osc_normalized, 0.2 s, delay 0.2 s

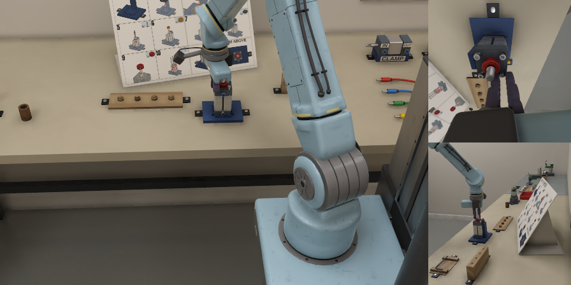R 259 -439 109, 0 0 -100, -23 97 0, 10. Camera 323 706 901, -4 -75 -66, -100 5 1

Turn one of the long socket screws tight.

[-0.006, 0.016, 0.001, 0.000, -0.001, 0.698, 0.40]
